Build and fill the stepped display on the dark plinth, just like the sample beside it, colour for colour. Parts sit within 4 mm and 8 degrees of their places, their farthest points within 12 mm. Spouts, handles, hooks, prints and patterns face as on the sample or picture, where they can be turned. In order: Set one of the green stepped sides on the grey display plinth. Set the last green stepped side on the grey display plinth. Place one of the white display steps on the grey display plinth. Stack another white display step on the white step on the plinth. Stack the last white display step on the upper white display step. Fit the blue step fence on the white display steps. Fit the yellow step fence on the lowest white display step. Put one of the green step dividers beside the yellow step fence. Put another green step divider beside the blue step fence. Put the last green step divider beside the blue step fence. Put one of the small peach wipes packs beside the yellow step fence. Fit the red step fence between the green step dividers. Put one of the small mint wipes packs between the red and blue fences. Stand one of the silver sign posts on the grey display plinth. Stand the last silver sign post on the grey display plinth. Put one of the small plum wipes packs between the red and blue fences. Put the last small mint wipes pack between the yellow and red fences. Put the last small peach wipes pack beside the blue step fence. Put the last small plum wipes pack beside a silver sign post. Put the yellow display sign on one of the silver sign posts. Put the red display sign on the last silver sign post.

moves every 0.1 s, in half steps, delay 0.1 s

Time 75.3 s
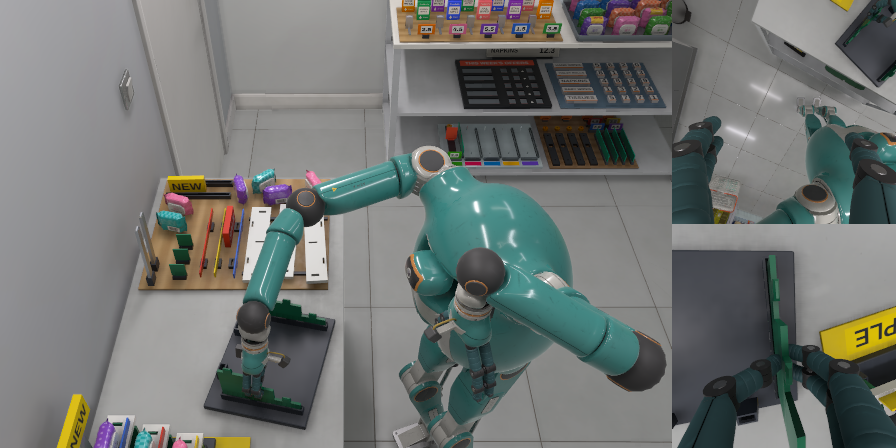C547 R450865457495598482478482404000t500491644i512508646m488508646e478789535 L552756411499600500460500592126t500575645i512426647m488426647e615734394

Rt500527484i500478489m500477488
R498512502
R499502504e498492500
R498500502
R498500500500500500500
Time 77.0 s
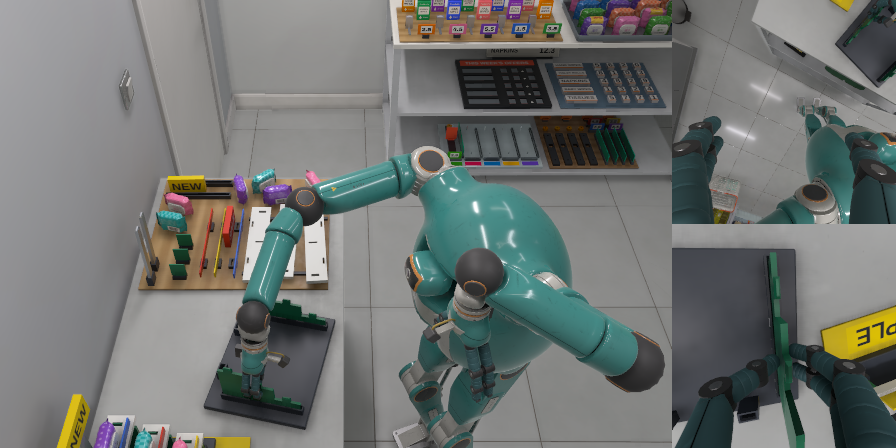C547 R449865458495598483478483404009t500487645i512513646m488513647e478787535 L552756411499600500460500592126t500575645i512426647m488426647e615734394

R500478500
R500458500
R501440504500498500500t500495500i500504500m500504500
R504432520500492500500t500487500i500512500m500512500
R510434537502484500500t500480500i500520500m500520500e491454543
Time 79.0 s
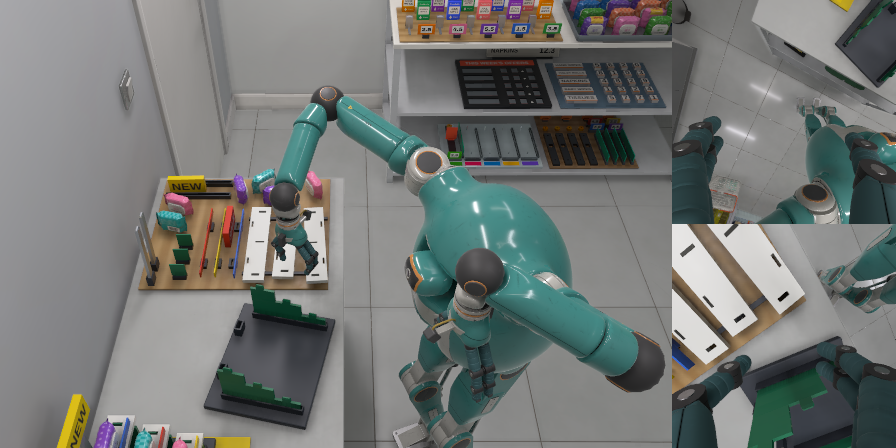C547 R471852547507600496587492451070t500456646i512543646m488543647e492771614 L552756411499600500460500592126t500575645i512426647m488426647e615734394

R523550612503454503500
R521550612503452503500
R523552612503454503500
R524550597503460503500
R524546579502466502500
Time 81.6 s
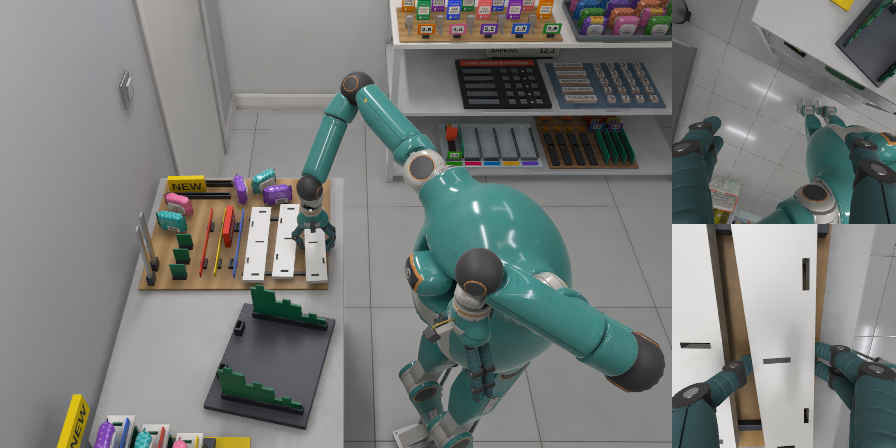C547 R481881587504600500600496505059t500461646i512536647m488537647e512772632 L552756411499600500460500592126t500575645i512426647m488426647e615734394

Rt500525494i500483497m500482497
R500498500t500535489i500476494m500475494
R500490500t500533489i500475494m500475493
R500478498t500534489i500473493m500473493
R499458494t500533489
R495440489
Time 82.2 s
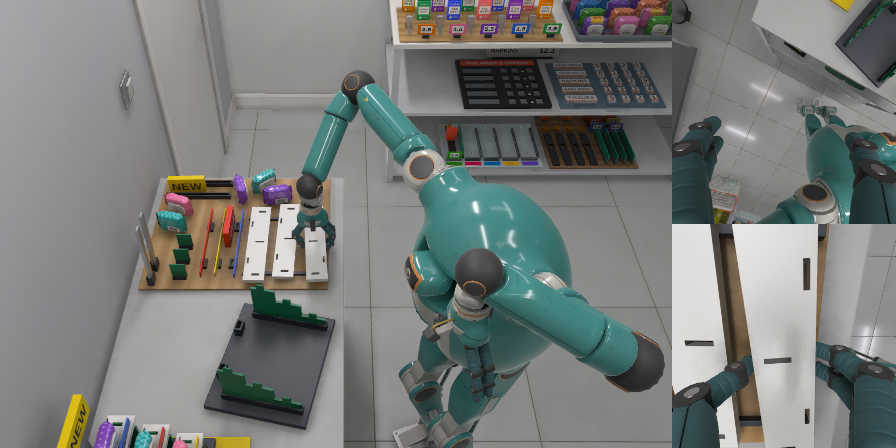C547 R481878587504600500600496505055t500464645i512536646m488536647e513771632 L552756411499600500460500592126t500575645i512426647m488426647e615734394

R489428470498502498500
R483422451498504498500
R478422431500506500500
R477426415502506500500
R478438402500506500500e437502459
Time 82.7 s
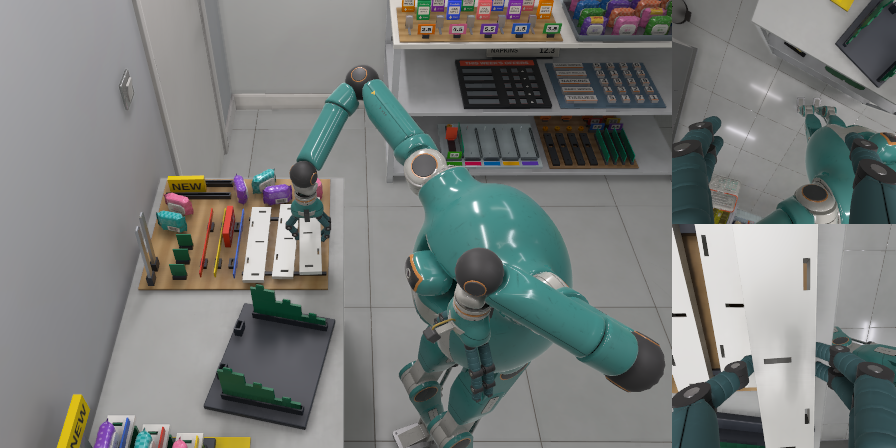C547 R478859576504600499600496503055t500464645i512536646m488536647e514767632 L552756411499600500460500592126t500575645i512426647m488426647e615734394

R483454395500508500500
R491472387500510500500
R500488381500510498500
R508492379500508500500
R512496380500508500500e432508405
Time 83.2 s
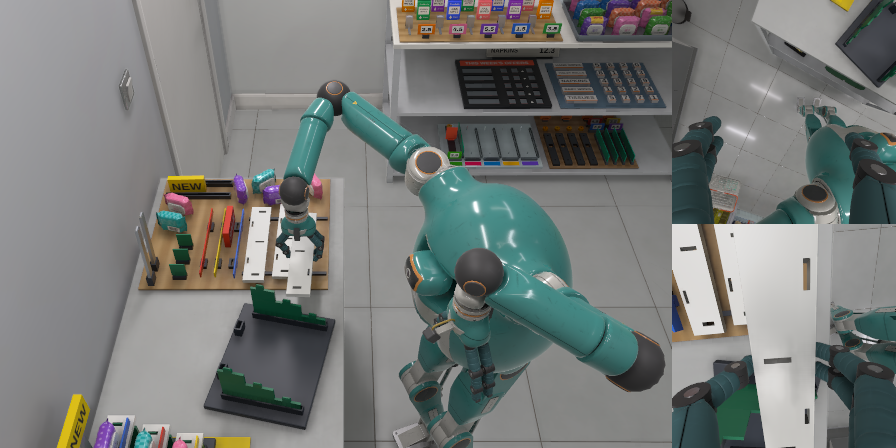C547 R474848547504600500600496495055t500464645i512536646m488536647e493770615 L552756411499600500460500592126t500575645i512426647m488426647e615734394

R512498380498510500500e440504397
R510498379498510500500
R503500378500510500500
R498500380500510500500
R494506382498510500500
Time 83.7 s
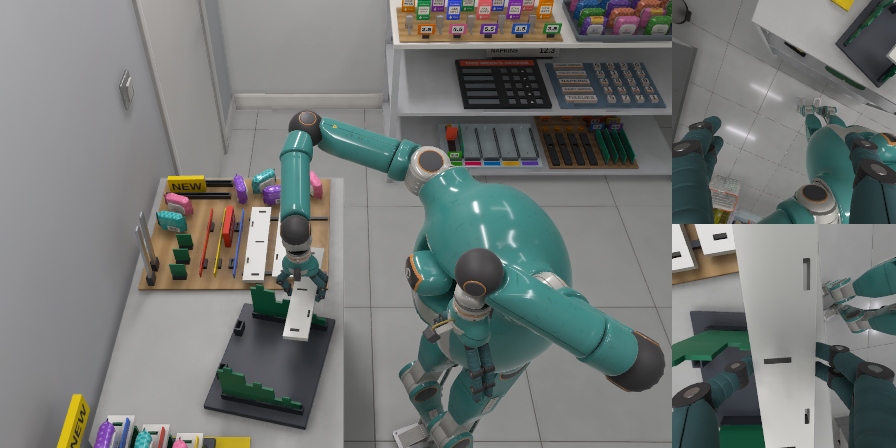C547 R476848513504600500599496486055t500464645i512536646m488536647e477773586 L552756411499600500460500592126t500575645i512426647m488426647e615734394

R493514387498508500500e486514390
R495528405500506500500
R496540427500506500500
R497550458
R498550480498502502500
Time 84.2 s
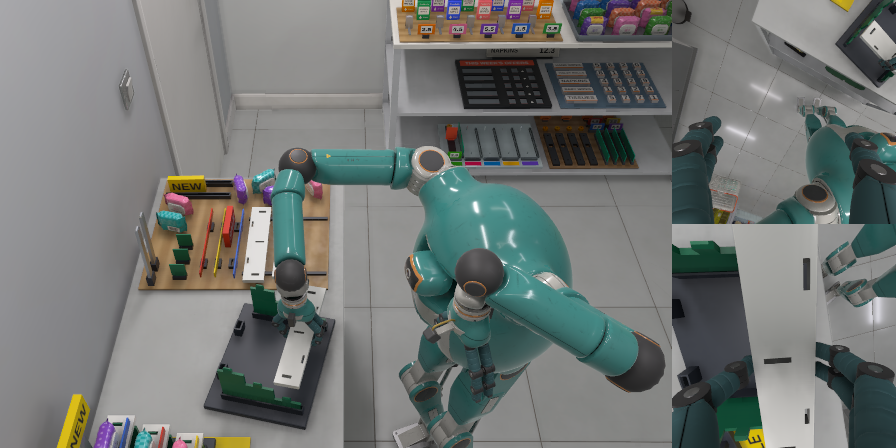C547 R475854485505600500597495478055t500464645i512536646m488536647e473779558 L552756411499600500460500592126t500575645i512426647m488426647e615734394

R499540494
R500524498
R500510502
hold
R500500500
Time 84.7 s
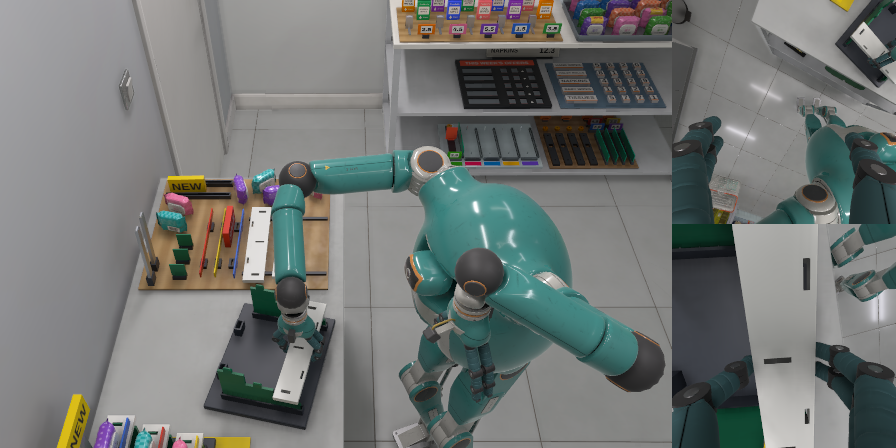C547 R475863483504600499597496477055t500464645i512536646m488536647e473785555 L552756411499600500460500592126t500575645i512426647m488426647e615734394

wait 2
R500502500
R502506498502500498500
R502512498
R500516498
R500518500
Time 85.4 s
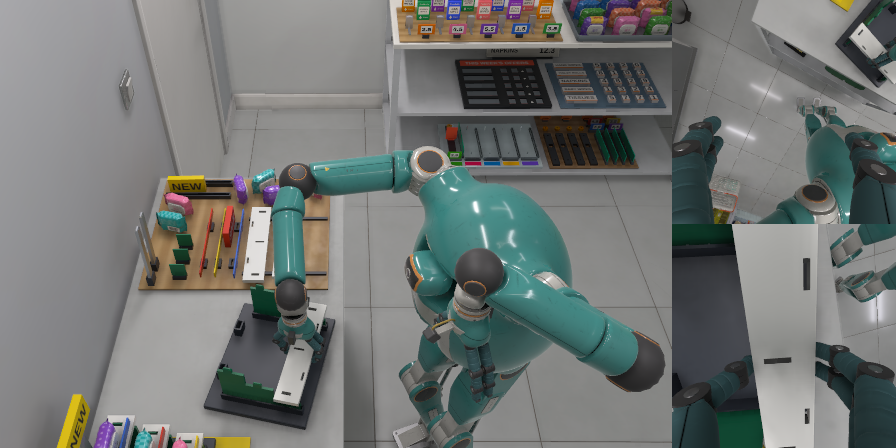C547 R475865483505600500597495477055t500464645i512536646m488536647e473786554 L552756411499600500460500592126t500575645i512426647m488426647e615734394

R500518500
R500520500
R500520500
R500516500e499502496
R500512500
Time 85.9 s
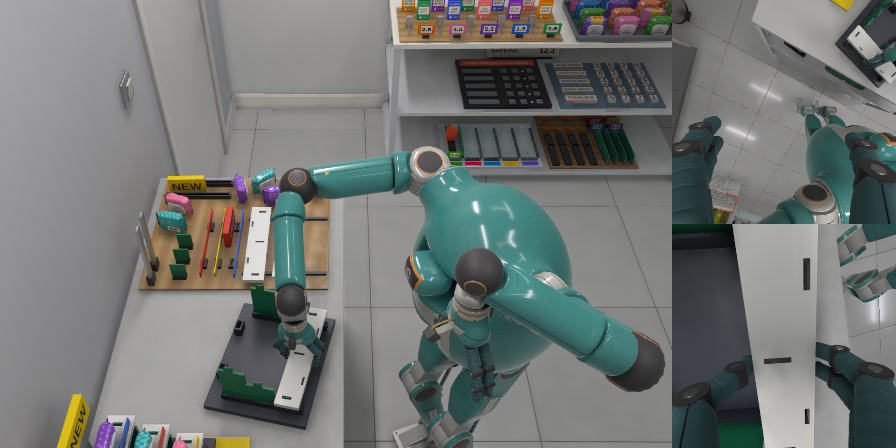C547 R475870483505600500597495477055t500464645i512536646m488536647e473789554 L552756411499600500460500592126t500575645i512426647m488426647e615734394

hold
hold
R500506500
R500502500
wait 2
Rt500525493i500479495m500479495
Rt500509499i500493499m500493499
Rt500499500i500501500m500501500
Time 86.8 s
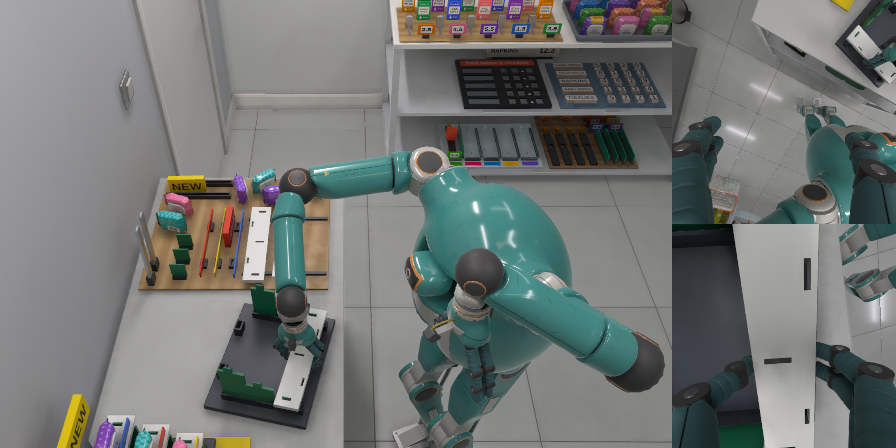C547 R475871482505600500597495477056t500464645i512537646m488537647e473789553 L552756411499600500460500592126t500575645i512426647m488426647e615734394

Rt500498500i500502500m500502500
Rt500497500i500503500m500503500
Rt500496500i500504500m500504500
Ri500503500m500503500
Ri500501500
R500498500
R500490500
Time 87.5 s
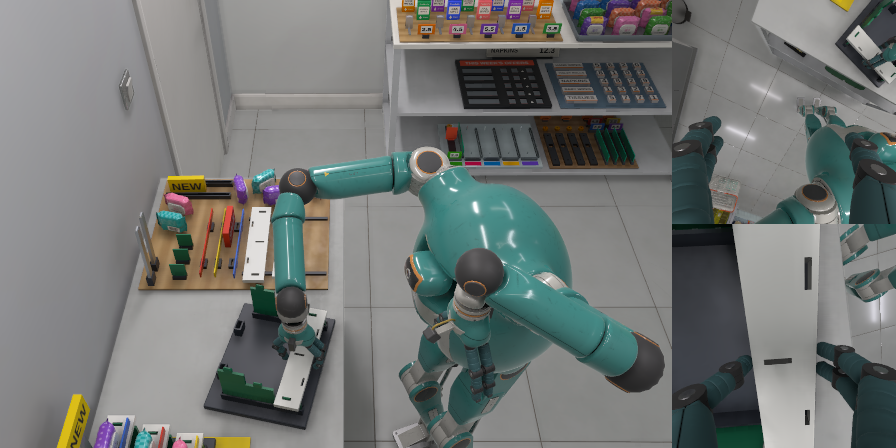C547 R475871482505600500597495477066t500459645i512541646m488541647e473789553 L552756411499600500460500592126t500575645i512426647m488426647e615734394

R500476502
R501458506500504500500
R499442515500512500500t500496500i500504500m500503500
R496432536500528500500
R493432561500546500500m500503500
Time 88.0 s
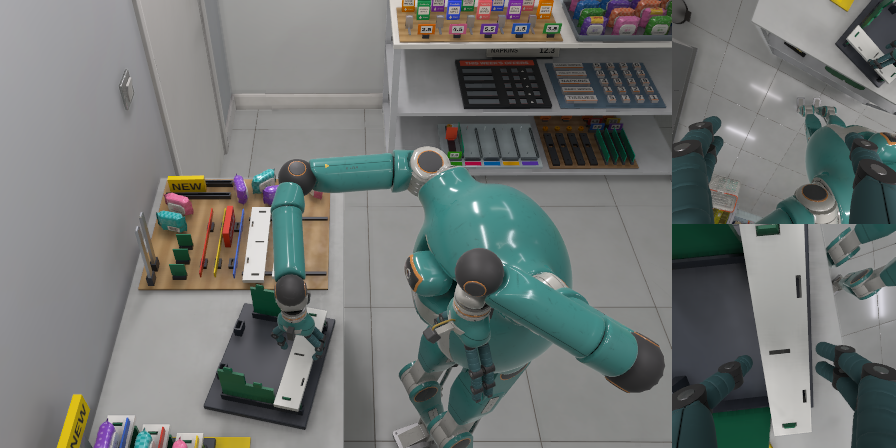C547 R475860485505600499595495471069t500457645i512543646m488543647e473784556 L552756411499600500460500592126t500575645i512426647m488426647e615734394

R490440584500562500500e506450589
R487450597500574500500e515454603
R486462603500580500500e522464608
R485470606500580500500e530472606
R485480606502580498500e535480601
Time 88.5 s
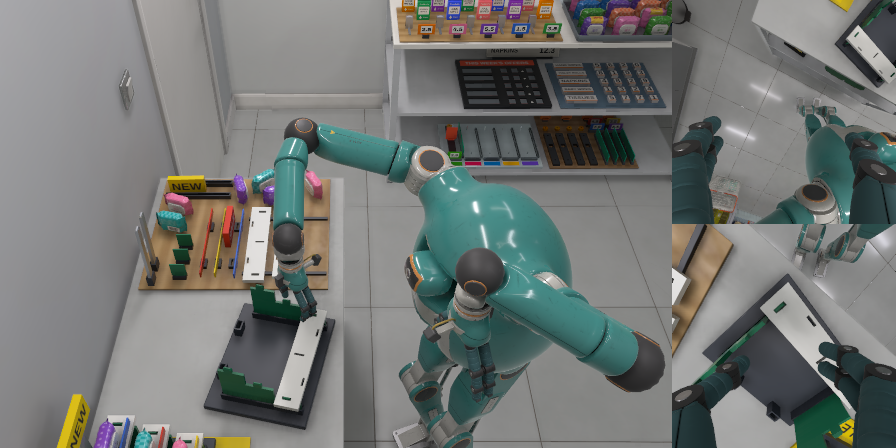C547 R471846510502600496558496419073t500455645i512545646m488544647e476772581 L552756411499600500460500592126t500575645i512426647m488426647e615734394

R480480605500582498500e544480597
R476488604500582500500e549482590
R472496605502580500500
R472514605502580498500
R475528606500582500500
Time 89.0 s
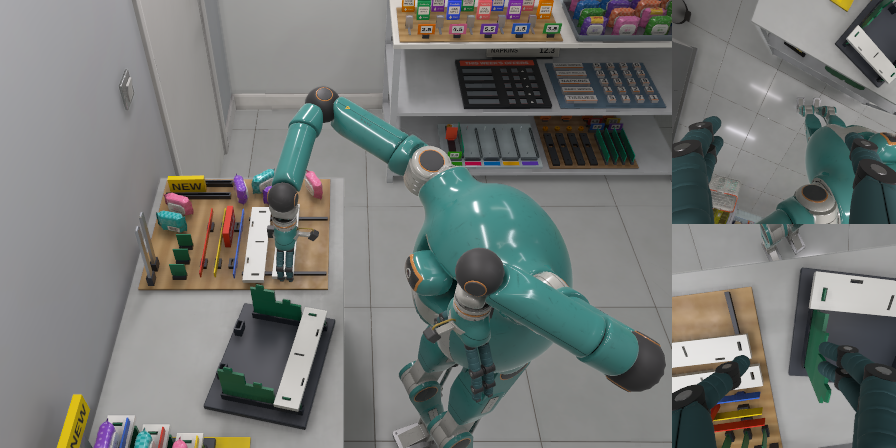C547 R465843539500600496484496401073t500455645i512545646m488544647e488767607 L552756411499600500460500592126t500575645i512426647m488426647e615734394

R479542609500582500500
R488552609502580500500
R493556608502580500500
R499556607500580500500
R499558607500580500500
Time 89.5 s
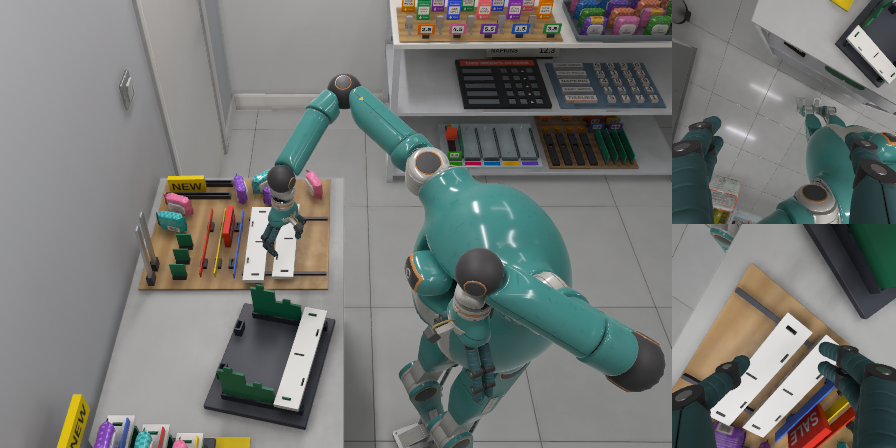C547 R461856569498600497419497441073t500455645i512545646m488544647e503769624 L552756411499600500460500592126t500575645i512426647m488426647e615734394

R498558603500578500500
R497554589502566500500
R497548568502552500500
R497536540500532502500
R498524519500516502500
